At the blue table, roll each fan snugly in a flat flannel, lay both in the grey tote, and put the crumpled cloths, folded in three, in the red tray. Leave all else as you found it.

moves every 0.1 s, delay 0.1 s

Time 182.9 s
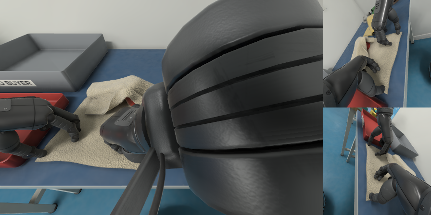C548 R486559273498600501416498554045t515511624i524571626m507572625r490540566l479539559e585519277 L445559278501600501424502435045t515488624i524428625m506428625r490460566l479461560e366539222 E500520

R498502501i500494500m500495500 L503502501i500506500m500505500
R498502501i500493500m500495500 L503502501i500506500m500506500
R498502501t500503500i500493499m500495500 L503501501i500506500m500506500
R498502501i499492499m500495500 L503502501t501497500i500507499m500506499
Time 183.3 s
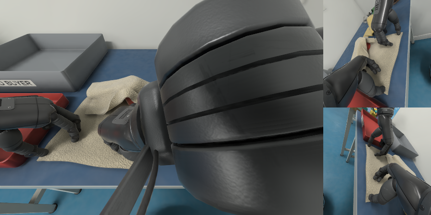C548 R485559274498600501416498554043t514508624i524566626m507566625r490540566l479539559e584519277 L446559279501600501424502435042t514489624i524433626m507432626r490460566l479461560e366539223 E500520

R498502501i499492499m500495500 L503502500i500507499m500506499
Rt501504500m500494500 L503502500i500507499m500506499
R499502501i500493499m500494499 L503501500i500506500m500505500
R499502501i500493499m500494499 L503501501i500506500m500505500
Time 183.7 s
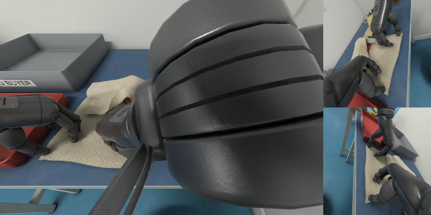C548 R484559274498600501416498554039t514507624i524560626m507561626r490540566l479539559e583519278 L447559280501600501424502435037t514490624i524438626m507439625r490460566l479461560e367538224 E500520

R499502500i500493499m500494499 Li499507499m500505500
Rt500505500i499497499m500495500 L502502500t500497500i499508499m500505500
R500502499i499499499m500496500 L501502499i499508499m500505500
Rm499495500 Li500502499m500506500
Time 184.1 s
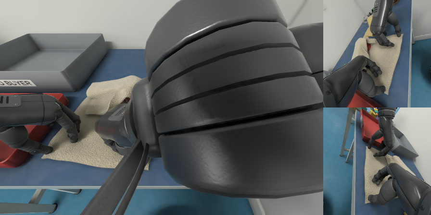C548 R484559275498600501416498554034t515506624i525556626m507554625r490540566l479539559e582519278 L448559280501600501424502435031t515490624i524443626m507444626r490460566l479461560e367538225 E500520

Rm499495500 Lm500506500
Rm500494500 Lm499506499
Rt501519499i499494498m499493496r500500499l500500499 Lt500488499i499507498m499504497
R502503499500500499500t502533495i497487495m499487492r500500497l500500497 Lt501474496i497513496m498510494r500500498l500499498
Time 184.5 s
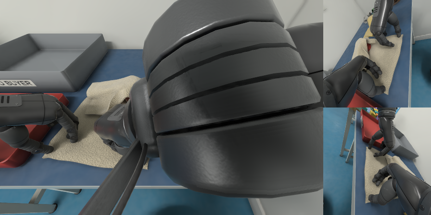C548 R483559275498600501416498554031t515508624i524556625m506552627r490540566l479539559e582519278 L448559281501600502424502435029t515489624i524443626m507448627r490460566l479461560e367538225 E500520

Rt503541489i496482492m498482488l501500497 Lt503462491i495519493m498515491r500500497l501500497
Rt504537489i497485494m498487493r500500497 Lt504464489i495517493m499515492l501500497
Rt503526490i498489496m498490495r500500497l501501497 Lt503476491i497513495m499511495r500500497l501499497
Rt503527490i498490497 Li497513494r500500497l501500497
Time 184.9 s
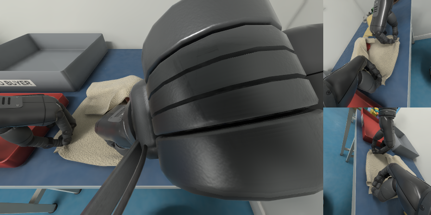C548 R484560274499600501416499554000t515529622i520543621m505542621r490540563l479539557e582519278 L448560280501600501424501435000t516463620i520456622m505461619r490460563l479461557e367538225 E500520

Rt503527490i498490496m498490494r500500497 Lt502480491l500500498
Rt503526490i497490495r500500497l500500498 Lt503478491r500500497l500500498
Rt503523491m499495497l500500498 Lt503477490l500500498
Rt503524490i496490495r499501498 Lr500499497l500499498
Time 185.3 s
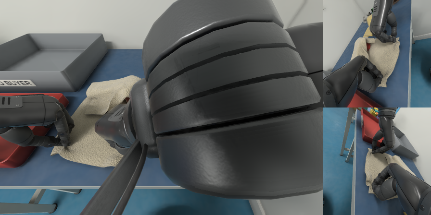C548 R484560275499600501416499554000t516536621i522541622m505536619r491540559l479540554e582519278 L448560280501600501424501435000t516462621i523457623m505464619r490460560l479461554e367538225 E500520

R500501499r499501498l500501499 Lt503477490l500499498
Rt504524490l500501499
Rr500501499 Lr499499499l500499499
R500499500t504524489l500501499 L501497499499500500500
R500495501499500500500r500502499 L501494500r499499499l500499499
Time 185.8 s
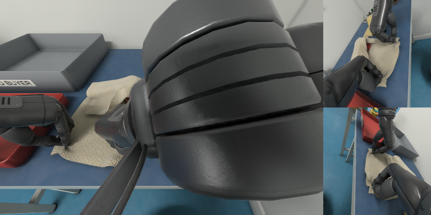C548 R484560275499600501416499554000t515537622i522543623m505536619r490541557l479541552e582519278 L448560280501600501424501435000t516461621i523456624m505463620r490459557l479459552e367538225 E500520

R501490503498500500500 L501489502498500501500r500499499
R502485506497501500500 L501484504497499501500r500498499
R502483507496501500500 L501482505496499501500
R502483507496501500500 L501483505496499501500
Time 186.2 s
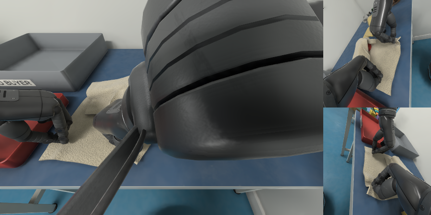C548 R484556276499600499416500554000t515538621i523543623m505536619r490543556l478542551e582518277 L448556281500600498424499435000t516460621i524455624m505463620r490458556l478458551e368537227 E500520

R501487505497501500500 L500488504i495512493m499504496
L501493502499499500500i495510494m500502497
Ri496491494m500499497 L501498500
L501499499
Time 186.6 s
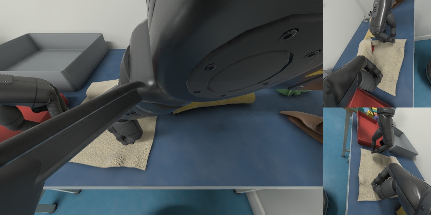C548 R484552278500600494417503555000t515538621i523543623m505536619r490543556l478542551e582517277 L448552282500600494425496434000t516459621i524454624m505462620r490457556l478458551e370534231 E500520

R501499499t503522490i496491495 L501499499t502484492i495509495m499502498r500500499l500499499
R501499498t501511495i497498498m500507502r500499502l500500501 L501499498t500494496i497501498m500493502r500501501l500500501
R501500496501500500500t499489502i500517503m501524506r500497504l501498505 L500499497501500500500t499513502i500483503m501477506r500503503l501502505
R501501494502499500500t498472504i501533503m501535507r500499506 L500500495502501500500t497529504i500468503m501462507r500501506l501503507
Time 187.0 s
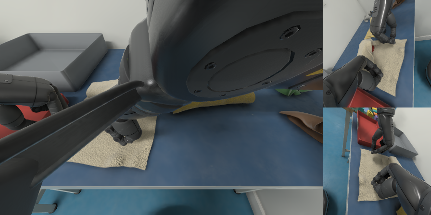C548 R484552278500600495417503555000t516542620i524546624m505540619r490543556l478542551e582517277 L448552282500600494425496434000t517457620i526453624m505459620r490457556l478458550e370534231 E500520

R501501493502499500500t498469504i502527502m500537506r500499508l501498506 L499501494503501500500t497531504i501472502m501464505r500502508
R501502493502499500500i500521499m500523501l500499504 L500502494i500480500m500478501
R501502493502500500500t500492500m500510500r500499503l500500503 L499502494502500500500t500508500i498492499r500501505l500500502
R501502494502500500500i499505499r500500501 L500502494502500500500r500500502
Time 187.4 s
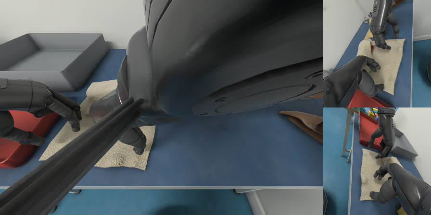C548 R484553276500600497416501555050t514514624i525577626m505579626r490541565l479539558e582517277 L447552281500600497424498435050t514486624i526422627m506421626r490460564l479461557e369535229 E500520

R501502494502499500500 L500502495502501500500l500500502
R501502495t501501501i499500500 L500502496i499500499m500501499
R501503496501500500500t501501500 L500503497
R501503498 L501503498501500500500t501499501
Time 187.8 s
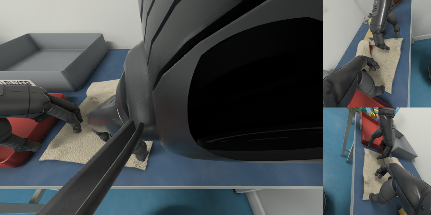C548 R484554274500600499416500554055t514512624i524582625m506582626r490541566l479539559e582516277 L447554279500600500424500435055t514489624i524419626m506418626r490460566l478461559e368536227 E500520

R501503499 L501503498
R500503499 L501502499
R501503499 L501503499
R501503499 L501503499
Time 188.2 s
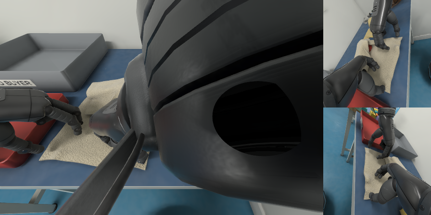C548 R484555273500600500416500554054t515512624i524582625m506582626r490541566l479539559e582517277 L447555279500600500424500435054t515488625i523419625m506419625r490460566l478461559e367537226 E500520

R501503499 L500503499
R501503499 L500503499
R500504499 L501504499
R501503499 L501503499
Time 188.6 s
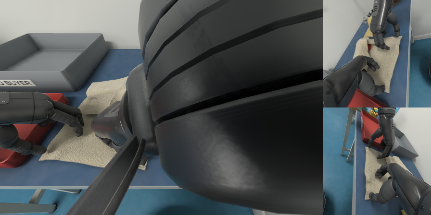C548 R484557273500600500416500554054t515512624i524582625m506582626r490541566l479539559e582517277 L447557279500600500424500435054t515488625i523419625m506419625r490460566l478461559e367538225 E500520

R501502499 L501502499
hold
hold
hold
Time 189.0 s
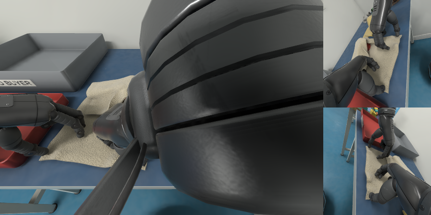C548 R484558273500600500416500554054t515512624i524582625m506582626r490541566l479539559e582518277 L447558279500600500424500435054t515488625i523419625m506419625r490460566l478461559e367538225 E500520

R501500499 L501500499
R501502499 L501502499
R501504499 L501503499
R500505499 L501504500
R500505500 L501504500
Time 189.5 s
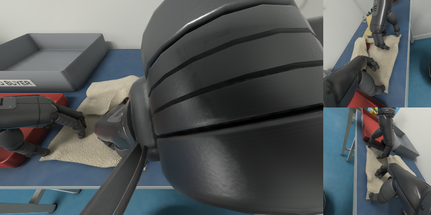C548 R484559273500600500416500554054t515512624i524582625m506582626r490541566l479539559e582519278 L447559279500600500424500435053t515488625i523419625m506419625r490460566l478461559e367539224 E500520

R501505499 L501504499
R501505499m501500500 L500504499m500499501
hold
Lt501500500i501499501m500498501
R501504499t500501501
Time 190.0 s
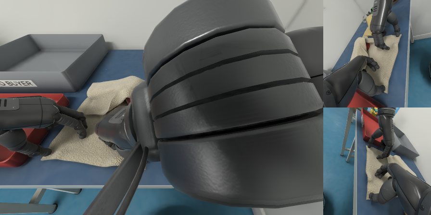C548 R484560274499600500416499554054t515512624i524581625m506581625r490541566l479539559e582520278 L447560279500600501424501435054t515488625i523419625m506419625r490460566l478461559e367539225 E500520

Lt501500499
hold
Rm501500500
R501504499t500502500i500498500m501498500 Lt500497500i500502500m500501500
Rt500505500i500495500m500495500 L501503500t500494501i500505500m500505500
R500503500500499499500
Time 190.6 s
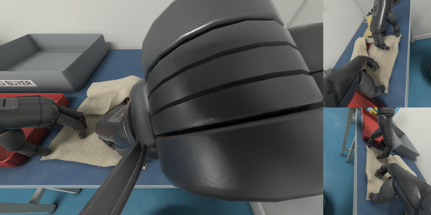C548 R484560274500600500416500555054t515512625i524581625m506581625r490541566l479539559e582519278 L447560279501600501424501435054t515488624i524420626m506420625r490460566l478461559e367539224 E500520

Ri500495500 L501502500i500505499m500505500
R500503500t500501500i500495500m500495500 L501503500t500499500i500505500m500505500
R500503500t500501500i500495500m500495500 L502503500i500506500m500505500
Rt500500499i500495500 L502502500t500499500m500505500
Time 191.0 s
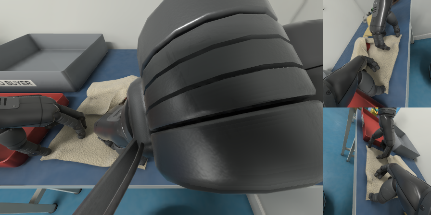C548 R484560274500600500416500554053t515511625i524579626m506579625r490541566l479539559e581519278 L447559280501600501424501435052t515489625i524423625m506422625r490460566l478461559e367539225 E500520

R500503499i500495500m500495500 Lt500499500i500506500m500505500
R500503499t499501500i500494500m500495500 L501502499i500506500m500506500
Rm500495500 L501503499i500507500
R500503499i500494500m500495500 L502503499t500498500i500508499m500506499
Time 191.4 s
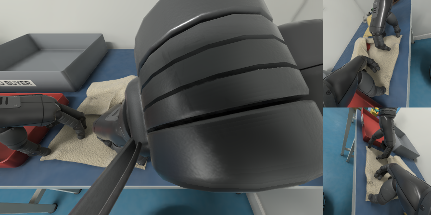C548 R483559274500600500416500554052t515509624i524576626m506576625r490541566l479539559e581519278 L448559280501600501424501435051t515492624i524426626m507425626r490460566l478461559e367539225 E500520

Ri500493500m500494500 L502503499i500504499m500507499
R500504499t500501500 Lt500499500
R501504499i500497499m500494499 L501503499m500505500
R501504499m500494499 L501503500i500501500m500505500
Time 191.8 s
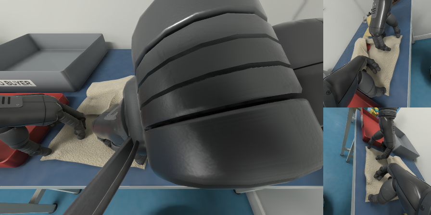C548 R482559275500600500416499554050t515507624i524573626m507573626r490541566l479539559e581519278 L448559280501600501424501435049t515493624i524428626m507431625r490460566l478461559e367538226 E500520

R501504499m500494499 L502503500m500506500
R500504499t500513499i499492498m499494498r500500499
Rt501527497i498486497m499489496r500500497l500500498 Lt500485500i499506499m499506498r500500499l501500499
R500504499t503540492i498480495m499483493l501500497 L501504499t501471497i498512497m499512495r500500497l501500497
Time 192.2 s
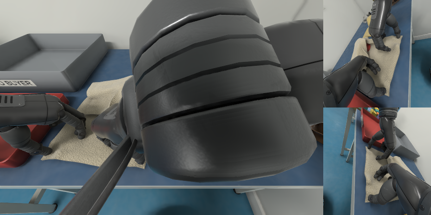C548 R482560275500600500416500554049t515507624i524571625m507570625r490541566l479539559e580519279 L449559281501600501424501435048t515494624i524430625m507433626r490460566l478461559e367538227 E500520

Rt503537491i498482495m500484494r500500497 Lt503459491i498518494m499518492
Rt503527491i498483495m500487496r500500497l501501498 L501503500t503462490i498518495m499516493r500500497l501500497
R501502500t502517494i498486497m500489498l500500498 Lt503468489i499514496m499512496r500500497l501500498
R502502499t502518493i498486496m499489497r500500497l500500498 Lt502484494i499510498m500509498l501500498
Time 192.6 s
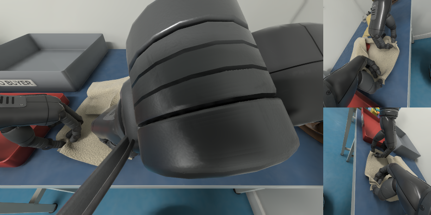C548 R482560275500600500416500554005t516536621i522557622m506556620r490541562l479540556e580520279 L449560280500600500424500435000t516463620i522446621m506449619r490460563l479461556e368538227 E500520

R502504499t502520491i498484495m499487496l500500498 L501501499t502483493i499511497m500509498r500500497l500500498
Rt503523490i498483494m498486495r500501497l500501498 L501503499t502481493i498512497m499510497l500500498
Rt503524490i497483494l500501498 Lt502478491i497514496m498512496r500499497l500500498
Rt502526489i495483494m497485494r500501498l500501498 Lt502477490i497514495m498512495l500499498
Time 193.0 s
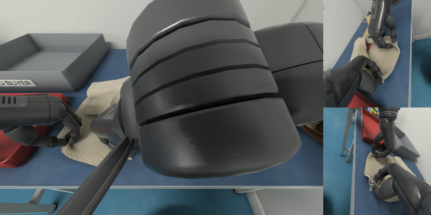C548 R482560275500600500416500554004t517534622i524553624m508553622r490541559l479540553e580520279 L449560281500600501424501435000t517464621i523449623m507453621r490460560l479461554e368538227 E500520

Rt502528488i495482493m496485493 Lt502474489i497516495m498512495
R503505499t503529488i498481493m497485493r499501498l500501499 Lt503474488m498512494r499499498
Rt503531487i497481492m499485492l500501499 Lt503476490i495516494l500499499
Ri497480491m498484492r499501499 Li496517493m499505498r500499499
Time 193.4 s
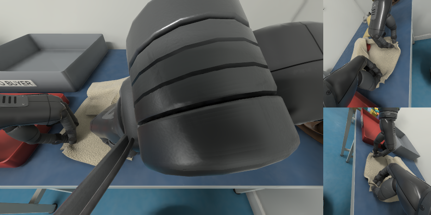C548 R481560275499600500416499554003t516533623i521551625m506550623r490542557l478541552e580520279 L449560281501600501424501435000t516454619i522452624m505463618r490459557l479460552e368538227 E500520

Rt503533486i496480491m498483492 Lt503481491i496517491r500498499l500499499
Rr500501500 Lt503480490i495517491
Rt503535485m498483491 Lt504479490
Rt502536484i494481491m498483490
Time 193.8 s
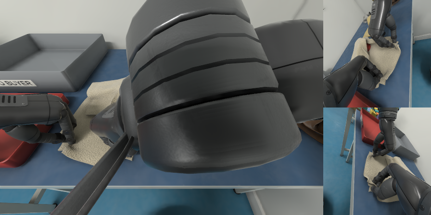C548 R481560276499600500416499554002t517531624i524549625m506548625r490542556l478542551e580520279 L449560281501600501424501435000t515455620i523453625m504465618r490457556l478458551e368538227 E500520

hold
hold
hold
Rt502537483
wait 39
R503504498499500499500 L501501498
R504500499498500499500 L501498499498500501500
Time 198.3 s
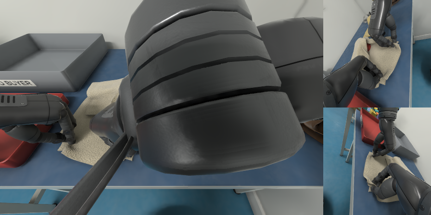C548 R481559276500600501416499554002t517531624i524549625m506547625r490543556l478542551e580519279 L449560281501600501424501435000t515454620i524452625m505465619r490457556l478458551e368538227 E500520

R504494502497500499500 L501492501497500501500
R504489504497501499500 L500486503497499501500
R503484506497501499500 L500482505497499501500
R502483507497501499500 L500482505496499501500
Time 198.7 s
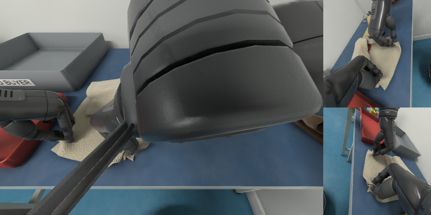C548 R482557276501600497416502555001t517531624i524548625m506547625r490543556l478542551e580519278 L449557281500600498424499435000t515454620i524452625m505464619r490457556l478458551e369537229 E500520

R501484508496502499500 L500485506496499501500
R501490506 L501490504497499500500
Li495514493m500500498
L501499499
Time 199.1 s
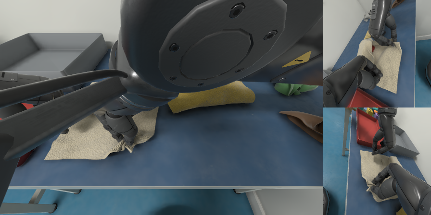C548 R483552279502600493418506556001t517531624i524548625m506547625r490543556l478542551e579517278 L449552283499600493425495434000t515454620i524452625m505464619r490457556l478458551e370534233 E500520

R501499499 L501499499i495514493
L501499498501499500500t502490494i498506497m500495502r500500501l500500501
L501500497501498500500t499511501i502488502m500480506r500501504l501501503
L502501496502497500500t498533504i502471502m500462508r500502508l501502507
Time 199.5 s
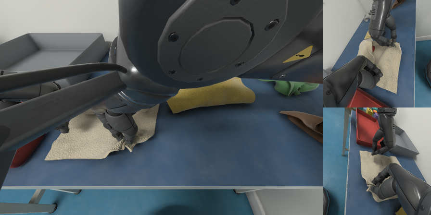C548 R483551279502600493418506556001t517531624i524548625m506546625r490543556l478542551e579517278 L449551283500600493425495433000t516452619i524450625m505462618r490457556l478458551e370534234 E500520

L502502494503496500500t497539505i501471501m500459508r500501505l500502504
L502503493503495500500t498529503i500481499
L502503494503495500500i498490499m501488500r500500502l500500502
L502503495503496500500i498496499m501496499
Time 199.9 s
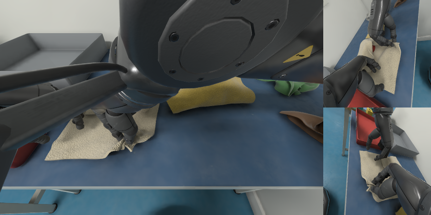C548 R483551279502600493418506556001t517531624i524548625m506546625r490543556l478542551e579517278 L449552282500600496429498430050t514486624i526421627m505421626r490459562l478461556e369535231 E500520

L502503495503497500500t501500500
L501503496502497500500r500500502l501500502
L501502497t501499501
L502503498r500501501
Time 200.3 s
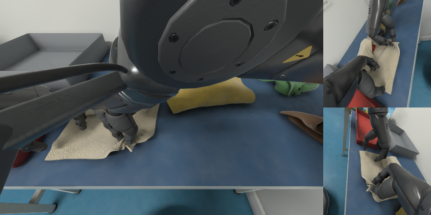C548 R483552279502600493418506556001t517531624i524548625m506546625r490543556l478542551e579517278 L449554280500600500433500426057t514489624i524417626m506417625r490459565l478461559e369536229 E500520

L502503498500499500500
R500500499 L501503499
R499501498 L500503499
R499502498501500501500 L501504499
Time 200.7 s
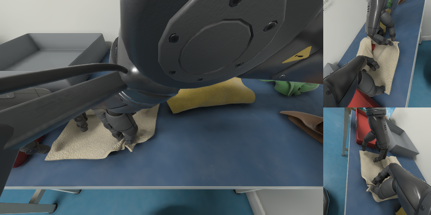C548 R483552279502600493418506556001t517531624i524548625m506546625r490543556l478542551e579517278 L450555280501600500434501425057t515489624i524417626m506417625r490460566l479461560e368536229 E500520

R499503498 L501504499
R499503498 L501503499
R498503498501500501500 L501503499
R498503498 L501503499
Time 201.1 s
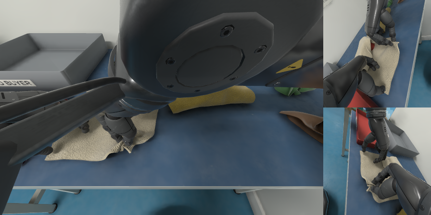C548 R482553279501600494418504556001t517531624i524548625m506546625r490543556l478542551e579518278 L450557280500600500434501425057t515489624i524417626m506417625r490460566l479461560e368537228 E500520

R499502498501501501500 L501502499
hold
hold
hold
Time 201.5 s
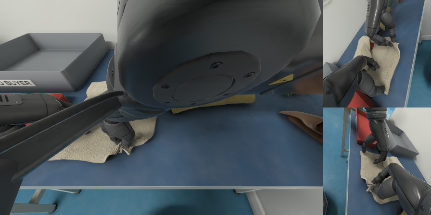C548 R481554278500600495418503557001t517531624i524548625m506547625r490543556l478542551e579518278 L450558280500600500434500425057t515489624i524417626m506417625r490460566l479461560e368537228 E500520

L500500500
L500501500
L501502499
L501503499
L501503499
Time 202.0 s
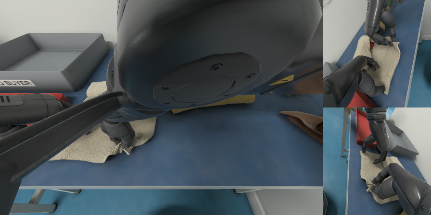C548 R481554278500600495418503557001t517531624i524548625m506547625r490543556l478542551e579518278 L450559280501600500434500425057t515489624i524417626m506417625r490460566l479461560e368537228 E500520

L501503499
L501503499i500501499
hold
Lm501500500
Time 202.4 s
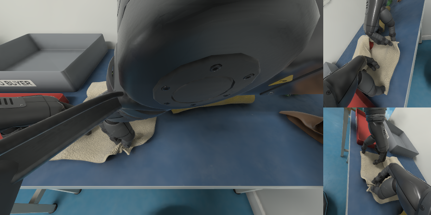C548 R481554278500600495418503557001t517531624i524548625m506547625r490543556l478542551e579518279 L450559280501600501434501425057t515489624i524418625m506418625r490460566l479461560e368538228 E500520

Li499500500
hold
Lt500499500
Li500501500
Lt500498500i500502500m500501500
Lt500495500i500505500m500505500
L501502499499501501500
Li500505500
Li500505500m500505500
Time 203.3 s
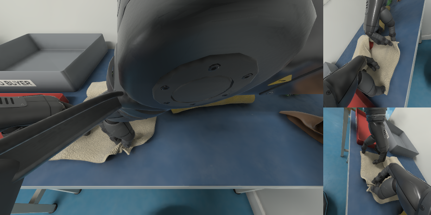C548 R481554278500600495418503557001t517531624i524548625m506547625r490543556l478542551e579518279 L450559280500600500433500425055t515489624i524420625m506419625r490460566l479461560e368538228 E500520

Lt500495500
Lt500499500i500505500m500505500
L500502498i500505500m500501500
Li500505500
Li500505500
Li500505500
Li500506500
Li500506500
L500503498t500497500i500503499
Lt501482498i499510498m500508499r500500499l500500499
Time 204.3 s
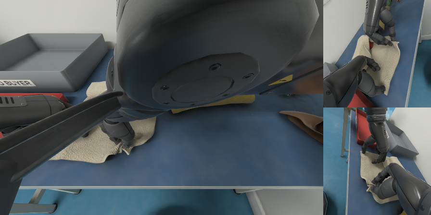C548 R481554278500600495418503557001t517531624i524548625m506547625r490543556l478542551e578518278 L450559280500600500433500425051t515489624i524426626m506420625r490460566l479461560e368538228 E500520

Lt502469494i498516496m499514497r500500497l500500497
L500502498t503462490i498520495m499518495
Lt503470490i498518495m499517495r500500497l501500497
R501499499 Lt502483494i498516496m500513497r500500497l501499498
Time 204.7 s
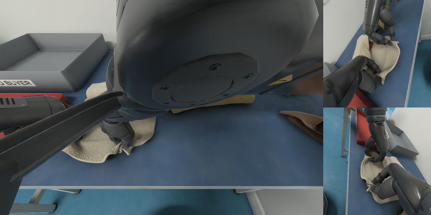C548 R481554278500600495418503557001t517531624i524548625m506547625r490543556l478542551e579518278 L450560280500600500433500425006t517458618i523440623m506435622r490460563l479461557e368538228 E500520

L501501498t501488495i498514496m500509498l501499498
Lt501486495i498516496m500508499r500500497l500500498
Lt502484493i498518495m500509498l500500498
L500503499t502483492i498518494m500509497r500499497l500500498
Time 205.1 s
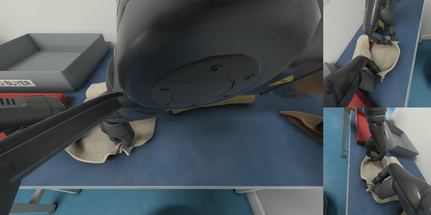C548 R481554278500600495418503557001t517531624i524548625m506547625r490543556l478542551e579518278 L450560280500600500433500425001t517457619i522442624m506442622r490460560l479460554e368538228 E500520

Lt502480491i498520493m500511496l500499498
L500503498t502479490i497520492l500499498
L501503497499500501500t502478490m499511496r499499499
Lt501476489i493519493m499511495l500499499
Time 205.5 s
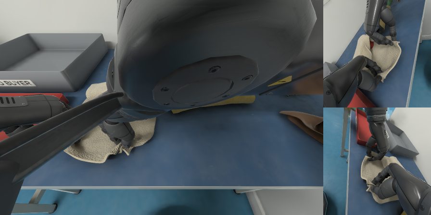C548 R481554278500600495418503557001t517531624i524548625m506546625r490543556l478542551e579518278 L450560280501600500434501425000t518459621i525445625m506445622r490459557l479459552e368538228 E500520

Li495519492r500499499
Lt502475488i495520491m499512494r500499499
Lt502474487i494521491m499512494
Lr500499499
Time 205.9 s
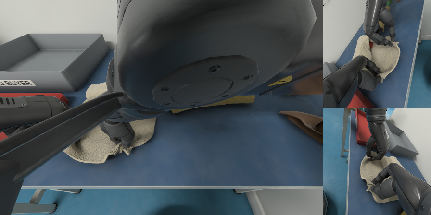C548 R481554278500600495418503557001t517531624i524548625m506546625r490543556l478542551e578518279 L450560280501600500434500425000t516459621i522445626m505446623r490458556l478458551e368538228 E500520

hold
Lt502472486m499513493
hold
R501498499 L501502496i492520491
R501496500 L502498497498501501500
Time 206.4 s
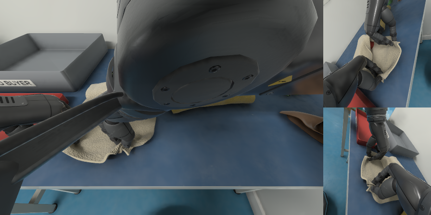C548 R481554278500600495418503557001t517531624i524548625m506546625r490543556l478542551e579518278 L450559281500600500434501425000t518460622i526447626m506447623r490457556l478458551e368538228 E500520

R502493501 L502493499497502501500
R503490502 L502487503497502501500t501471486i492520491
R503488504499501500500 L502481506497502501500m499512494
R503486506498501500500 L503479508496501500500i492521491
